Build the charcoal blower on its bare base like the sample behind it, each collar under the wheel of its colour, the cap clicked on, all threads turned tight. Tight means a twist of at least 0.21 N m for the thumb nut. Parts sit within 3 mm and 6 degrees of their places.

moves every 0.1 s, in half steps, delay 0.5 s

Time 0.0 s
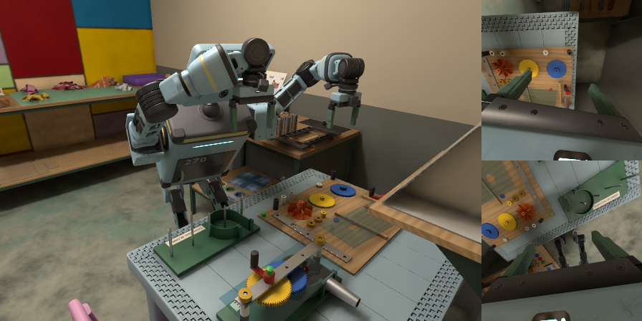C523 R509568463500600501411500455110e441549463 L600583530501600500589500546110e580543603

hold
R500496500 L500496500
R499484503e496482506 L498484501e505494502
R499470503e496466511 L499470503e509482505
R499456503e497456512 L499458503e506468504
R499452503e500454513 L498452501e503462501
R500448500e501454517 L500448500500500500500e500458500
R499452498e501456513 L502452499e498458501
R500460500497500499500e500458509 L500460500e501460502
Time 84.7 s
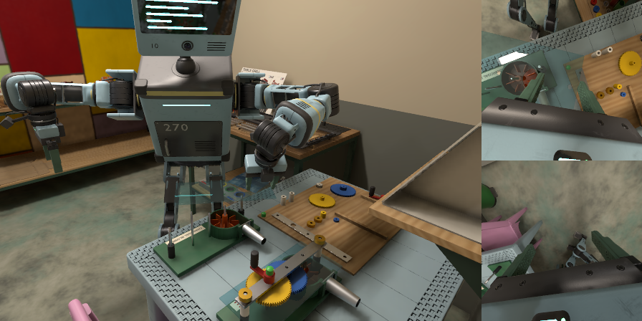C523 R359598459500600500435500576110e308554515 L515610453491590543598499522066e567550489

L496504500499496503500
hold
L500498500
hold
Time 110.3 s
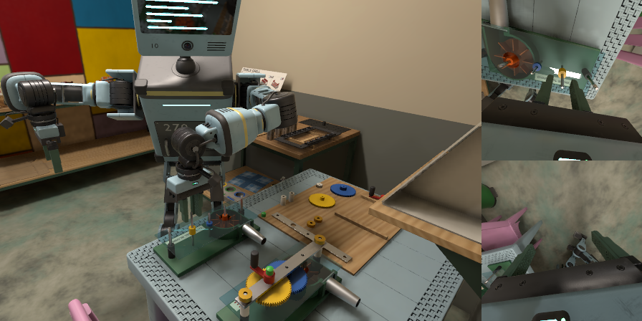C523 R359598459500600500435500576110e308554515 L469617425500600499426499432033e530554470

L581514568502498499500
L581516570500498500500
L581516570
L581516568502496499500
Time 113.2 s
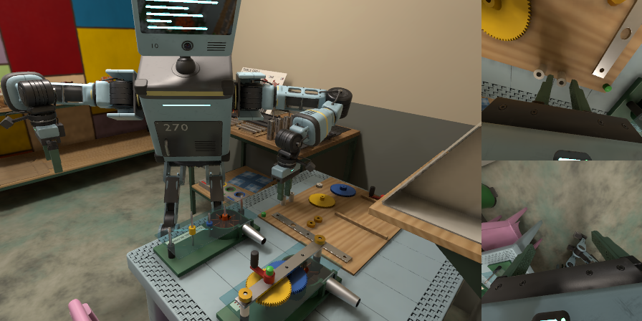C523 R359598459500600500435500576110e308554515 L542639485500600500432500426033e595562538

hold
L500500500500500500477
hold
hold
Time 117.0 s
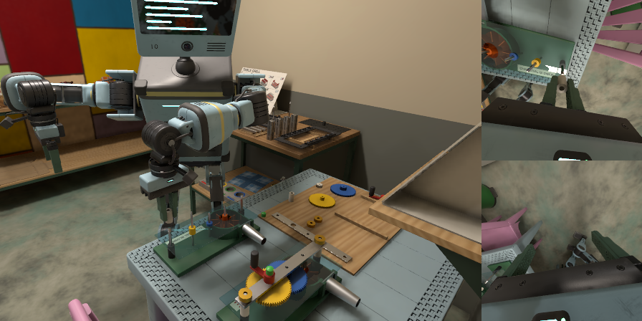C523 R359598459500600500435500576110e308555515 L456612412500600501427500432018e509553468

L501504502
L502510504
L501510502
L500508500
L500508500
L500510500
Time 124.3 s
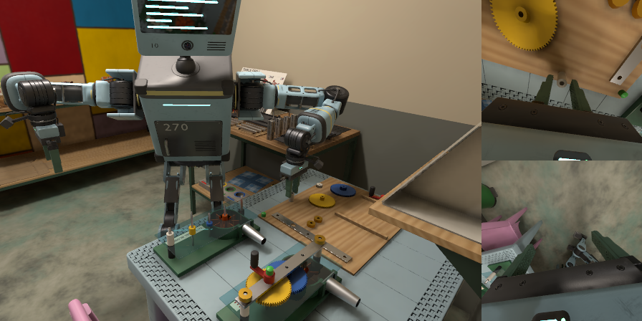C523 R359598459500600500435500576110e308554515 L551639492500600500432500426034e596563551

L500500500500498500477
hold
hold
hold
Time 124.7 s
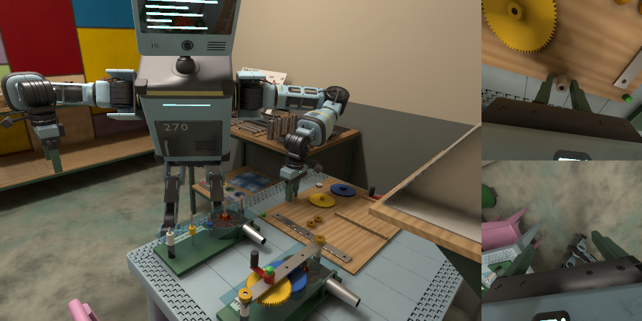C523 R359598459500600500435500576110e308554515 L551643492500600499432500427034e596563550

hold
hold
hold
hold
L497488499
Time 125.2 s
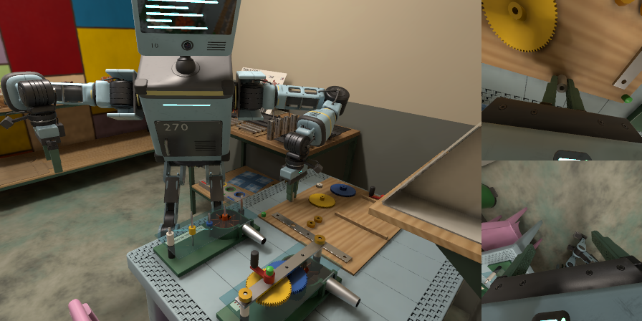C523 R359598459500600500435500576110e308554515 L551643492500600499433500426018e596563550

L494474496
L479456483499502498500
L461444470
L445444457500504500500e495480423
L435450451e486470405
L432456446500502500500
L427462444500504500500
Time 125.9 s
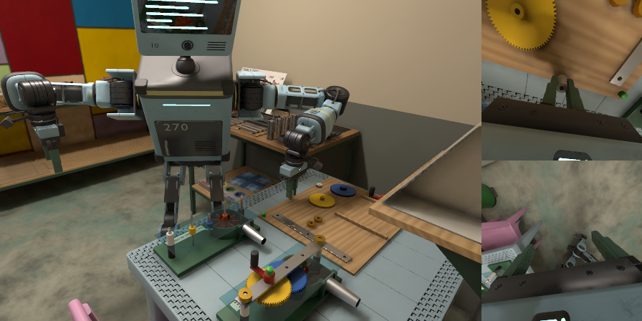C523 R359598459500600500435500576110e308554515 L550639492500600499433500426018e596563550

L426464442501504502500
L426466442501504502500
L424468443
L424470443500504500500e444474414
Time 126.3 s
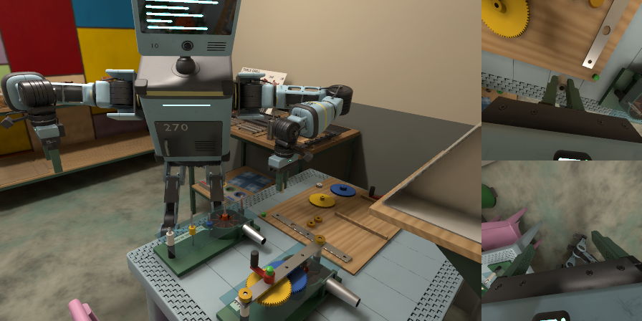C523 R359598459500600500435500576110e308554515 L537627482501600499431500428018e595559535

L430476445e442474423
L437480450498502501500e443480436
L452490463498502501500e456490454
L469500477
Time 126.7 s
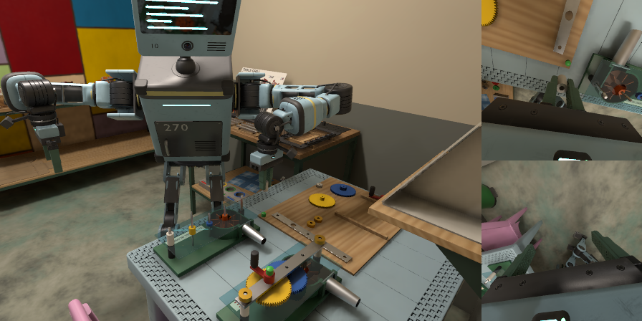C523 R359598459500600500435500576110e308554515 L521619469500600500429500430018e587553513

L487502491
hold
L502500499
hold
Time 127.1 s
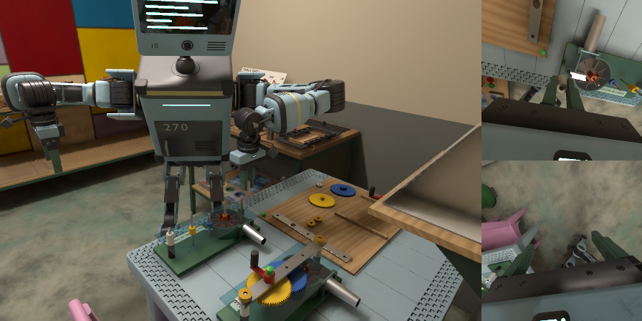C523 R359598459500600500435500576110e308554515 L506614458501600500428500431018e574548496

hold
hold
L501504502500502500500
L501508502
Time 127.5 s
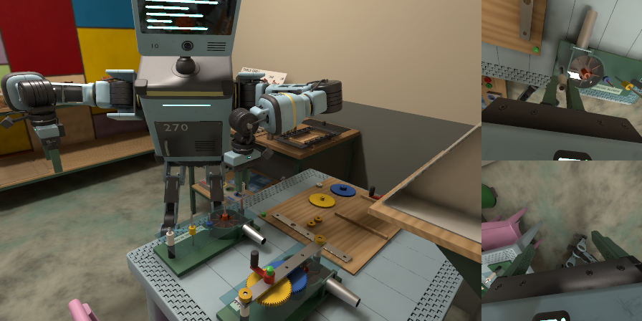C523 R359598459500600500435500576110e308554515 L504614456500600499427500431018e570548492

L500510500
L500508500
L500508500
L500510500
L500510500
L500508500
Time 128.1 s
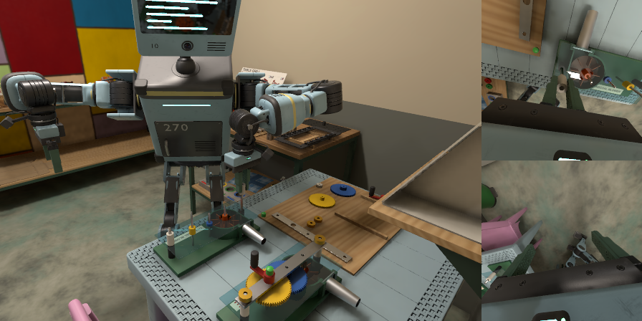C523 R359598459500600500435500576110e308554515 L504615456500600499427500432018e571548493

hold
L500502500
hold
hold
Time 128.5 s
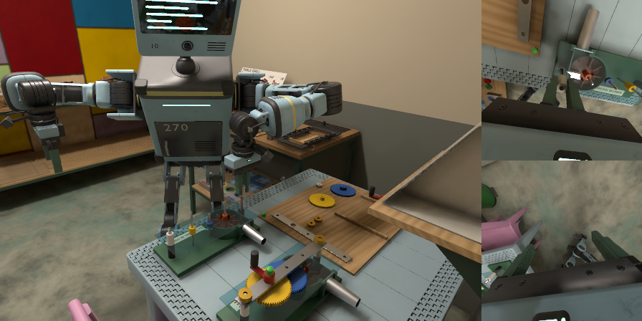C523 R359598459500600500435500576110e308554515 L504617456500600499427500432018e571549492

L500510500
L500524500
L500536500
L500542500
L500536500
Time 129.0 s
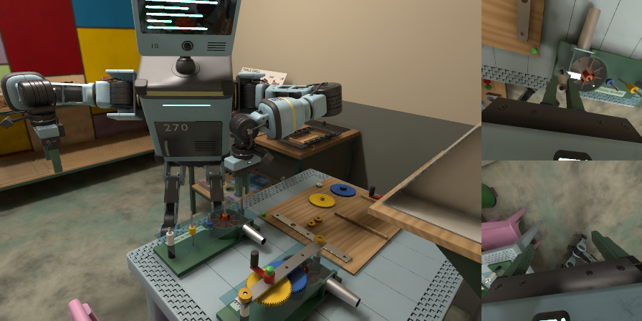C523 R359598459500600500435500576110e308554515 L504618456500600499427500432018e571550492

L500526500
L500514500
L500508500
Le500494500
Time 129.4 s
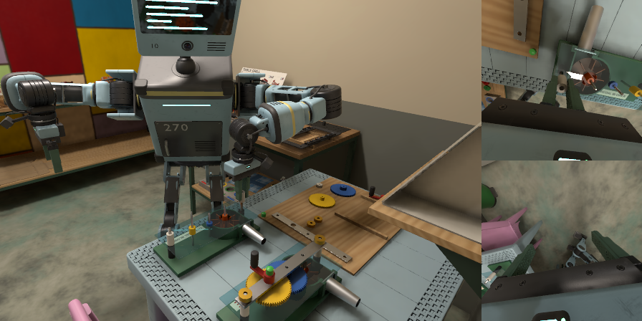C523 R359598459500600500435500576110e308554515 L504623456500600499427500432018e570552491

hold
hold
hold
L500500500501500502519
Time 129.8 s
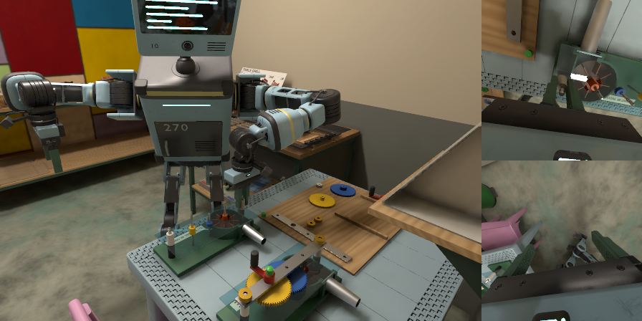C523 R359598459500600500435500576110e308554515 L504629456500600499427500432018e570556491

hold
hold
hold
L500496500
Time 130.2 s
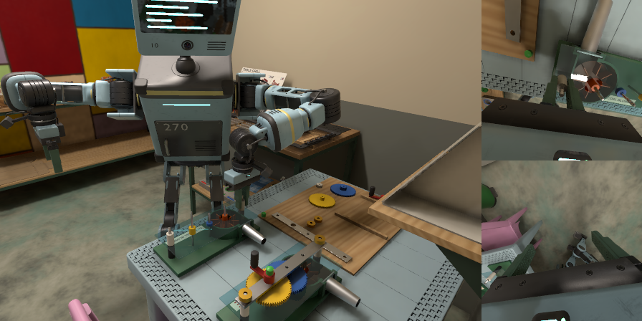C523 R359598459500600500435500576110e308554515 L504629456500600499427500432018e570555491

L500486500
L501472502
L508448507
L520432515
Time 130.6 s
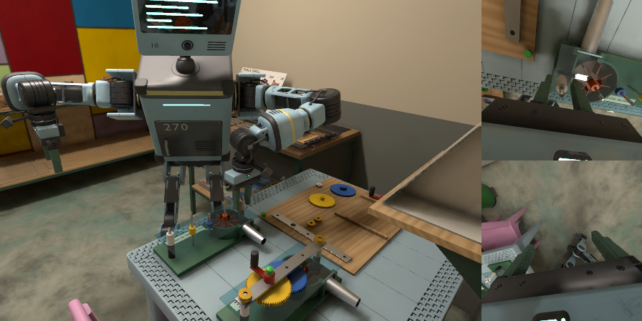C523 R359598459500600500435500576110e308554515 L504629456499600500427499432037e570555491

L547446533
L569474552500498500500e556488573
L581496559
L583508563502498499500
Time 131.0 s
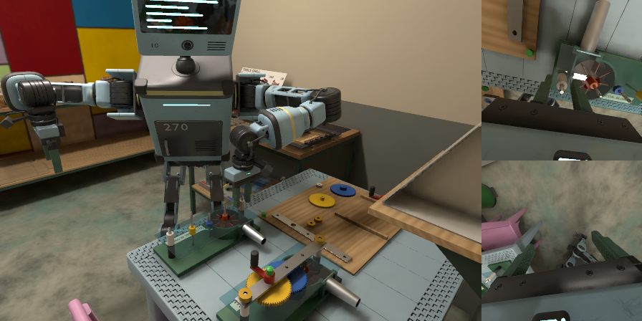C523 R359598459500600500435500576110e308554515 L504626456499600500427499432037e570554491

L582516561
L579520560500498500500
L580522562
L581524564501498497500
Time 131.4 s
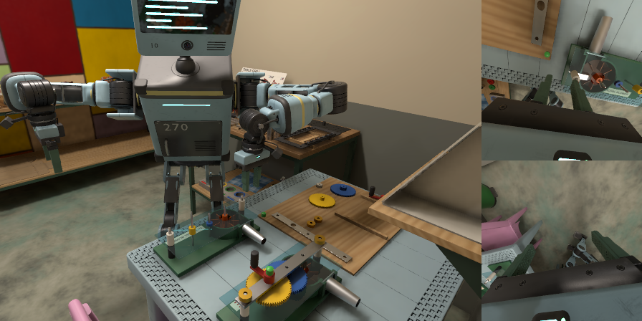C523 R359598459500600500435500576110e308554515 L513616463499600499427499431037e579549502

L578522563501496497500
L578522563
L578522563500498500500
L576522564e486530621
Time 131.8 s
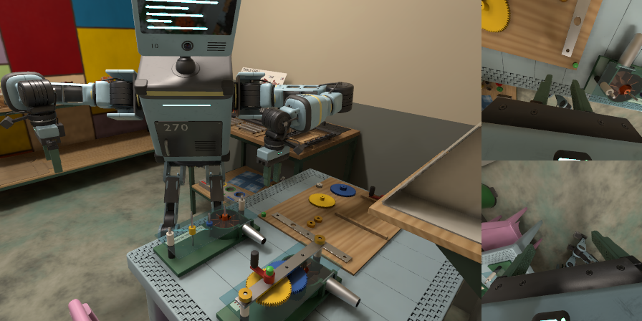C523 R359598459500600500435500576110e308554515 L531619476499600499428499430037e591555524

L576520564500498500500e477530617
L577522565e469526612
L576522568502498499500e463520606
L574524564501496497500e461514591
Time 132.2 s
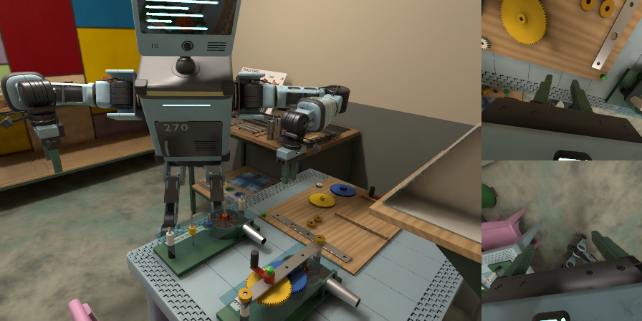C523 R359598459500600500435500576110e308554515 L548624490500600499430500429037e596561551

L571526562e461510576
L566526555e464506561
L546524540500498500500
L527522525
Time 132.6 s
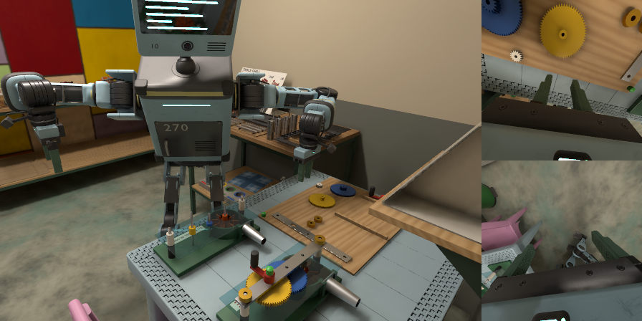C523 R359598459500600500435500576110e308554515 L565628505500600499430499428037e592567577

L511512510
hold
hold
hold
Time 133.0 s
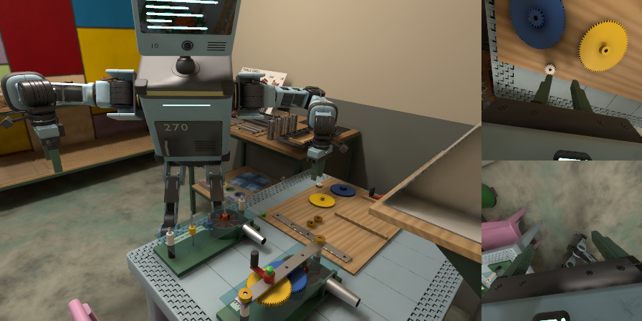C523 R359598459500600500435500576110e308554515 L581634518500600500432500427037e583570595

hold
L502512499
L502524499
L500532500
L500534500e503508492
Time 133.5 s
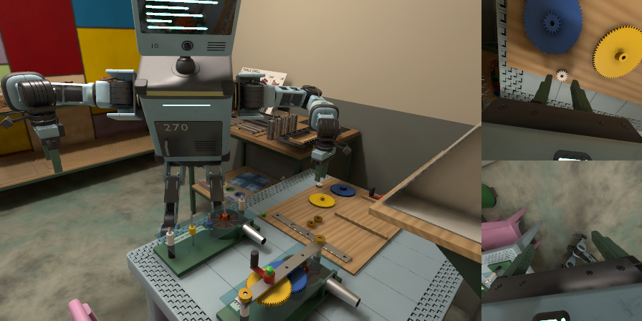C523 R359598459500600500435500576110e308554515 L584637521500600499432500426037e582570598

L500526500
L500516500
L500508500
hold
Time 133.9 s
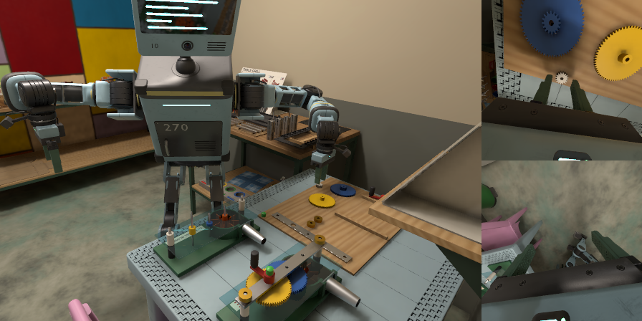C523 R359598459500600500435500576110e308554515 L585640521500600500432500426037e582570597

hold
L500500500500500500477
hold
hold
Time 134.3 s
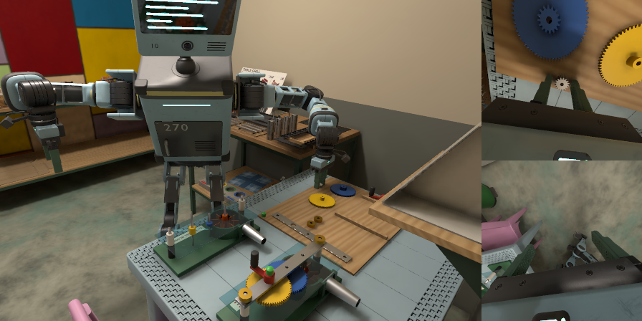C523 R359598459500600500435500576110e308554515 L585645521500600500432500426037e583570596

hold
hold
hold
L496486497500500500490
L489472492
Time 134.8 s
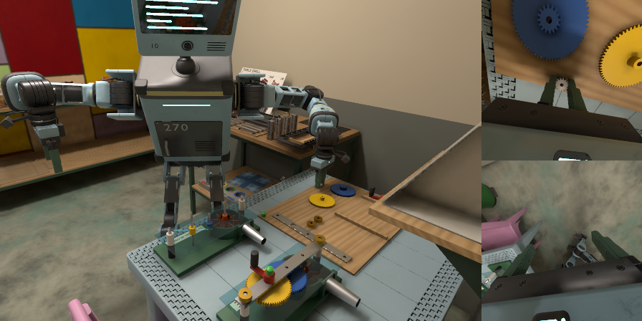C523 R359598459500600500435500576110e308554515 L585645521500600499432500426022e583570596

L474458477
L454450460500502500500e520502466
L439454445e531500444
L431462437e538494420
L426470436501502502500e539488404
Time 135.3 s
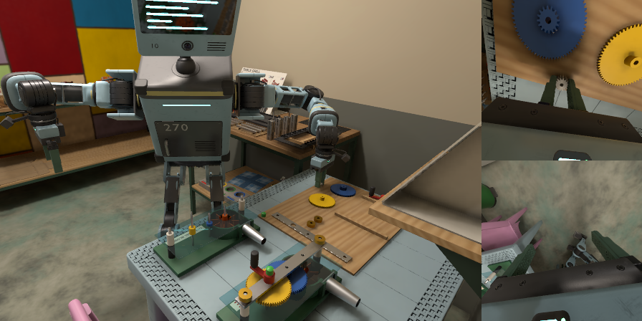C523 R359598459500600500435500576110e308554515 L584643521500600499432500426022e583570596

L425476434e537480394
L422478433500502500500e532474385
L422478433500502500500
L423480435
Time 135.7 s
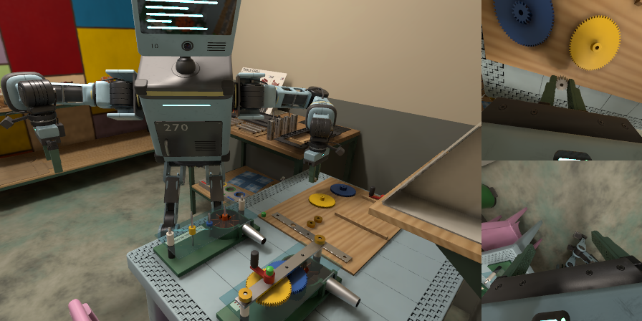C523 R359598459500600500435500576110e308554515 L573634511501600499432500427022e587570589

L423482435499502503500
L422482433498504501500
L422480433e478464373
L421480435500502500500e466464381
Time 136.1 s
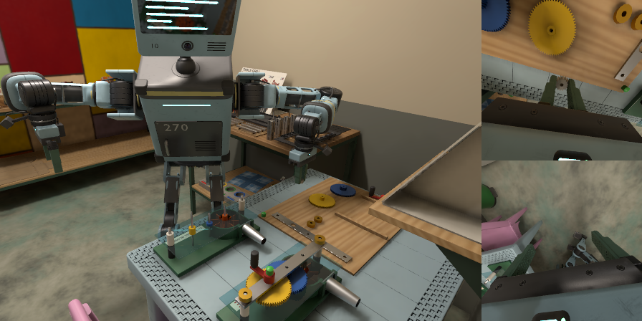C523 R359598459500600500435500576110e308554515 L556628497501600500431501428022e595565566

L421480435e457462385
L421480435501502502500
L419478436
L417480437498504501500
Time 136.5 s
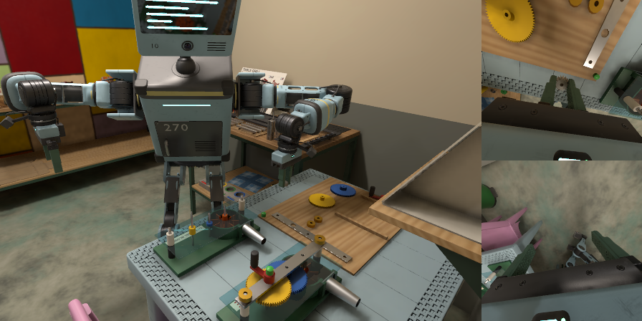C523 R359598459500600500435500576110e308554515 L539624482501600499429500429022e595559538

L419482436
L420486438
L420490438500502500500e429486429
L423500439e425494434
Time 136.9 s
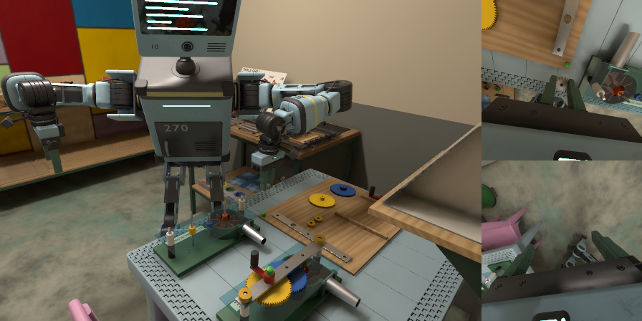C523 R359598459500600500435500576110e308555515 L522619468500600500428500430022e586551513

L430510445498502501500e430500445
L454520464
L479522483
L494516496
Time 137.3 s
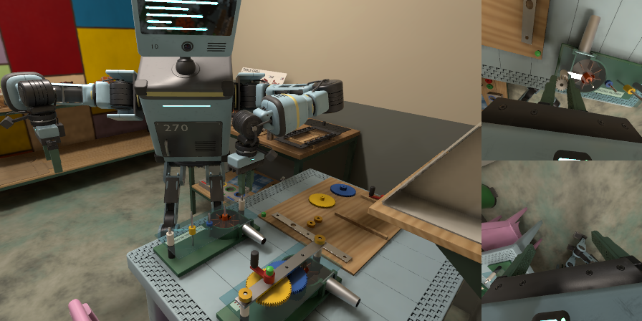C523 R359598459500600500435500576110e308555515 L504616455500600500427500431022e572548494

L499506498
hold
hold
hold
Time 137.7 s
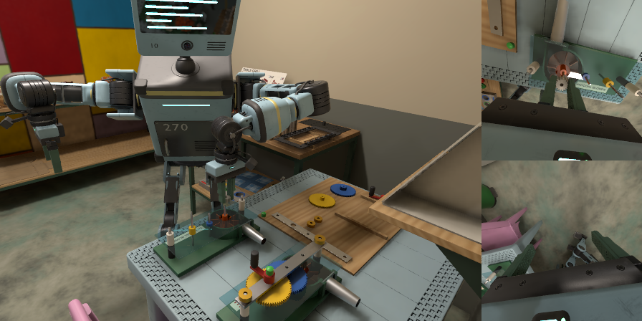C523 R359598459500600500435500576110e308554515 L491618445500600500426500432022e558547482

L500504500
L500508500
L501508502
L501506502
L500508500
L500510500
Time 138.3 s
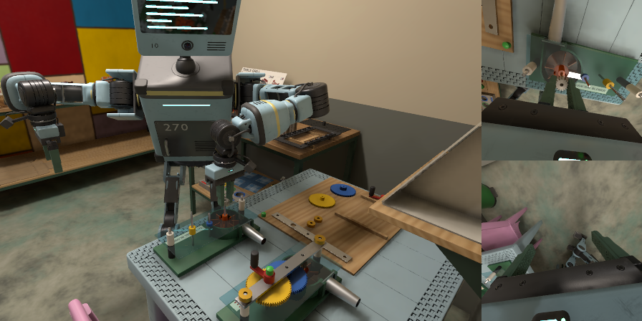C523 R359598459500600500435500576110e308554515 L491619444500600499426500432022e557549481

L500510500
L500508500
hold
L500502500
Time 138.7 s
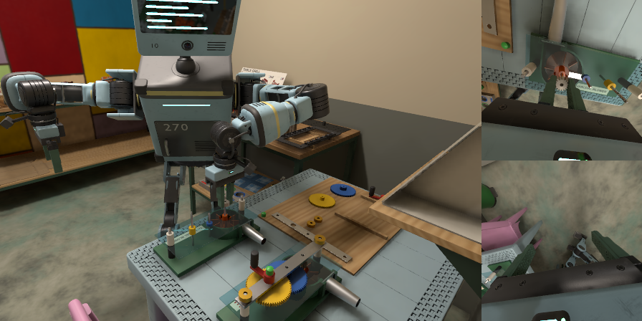C523 R359598459500600500435500576110e308554515 L491621444500600499426500432022e557549481

hold
hold
L500512500
L500526500
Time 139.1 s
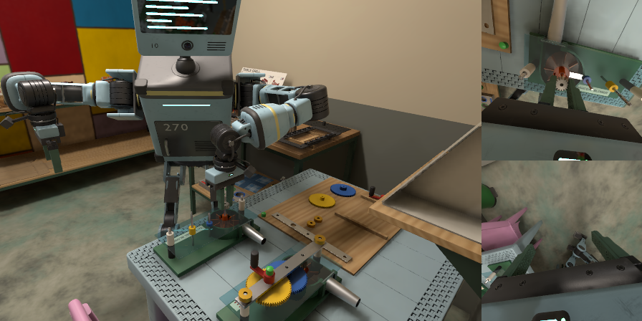C523 R359598459500600500435500576110e308554515 L491623444500600499426500432022e557550481

L500528500
L500524500
L500516500
L500512500
hold
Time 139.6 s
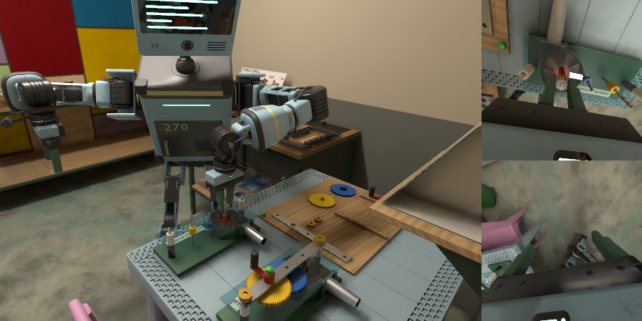C523 R359598459500600500435500576110e308554515 L491625444500600499426500432022e556551481

hold
hold
L500500500500502500516
hold
